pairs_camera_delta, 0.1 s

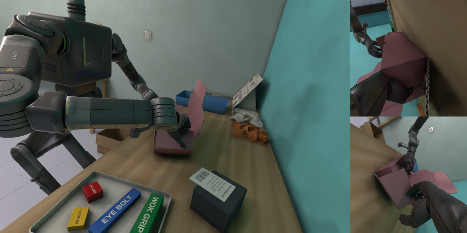R 26 83 621, 43 72 55, -12 -56 82, 53, tips 15 13 124, 21 80 125, 5 81 126, -13 80 121, -27 83 109. L 11 40 918, 83 52 21, 1 -38 93, 0, tips 13 -41 122, 17 -54 125, 2 -52 126, -12 -51 122, -27 -50 109. Base. Camera 423, 12 -92 -37

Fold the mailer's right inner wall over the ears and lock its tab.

R: position x=+0 y=-14 z=+32 rotation rx=-3.9 ry=+1.9 rz=+0.7 grip=-1 thumb thumb_x=+0 thumb_y=+0 thumb_z=+0 index index_x=+0 index_y=+1 index_z=+0 middle middle_x=+0 middle_y=+0 middle_z=+0 little little_x=-1 little_y=+0 little_z=+0 | L: position x=+0 y=+8 z=+5 rotation rx=+0.0 ry=+0.9 rz=-2.1 thumb thumb_x=+6 thumb_y=-26 thumb_z=-14 index index_x=+3 index_y=+16 index_z=-7 middle middle_x=+3 middle_y=+9 middle_z=-5 ring ring_x=+0 ring_y=+4 ring_z=-2 little little_x=-1 little_y=-1 little_z=+0 | base forward=+0 left=+0 turn_left=+0.0
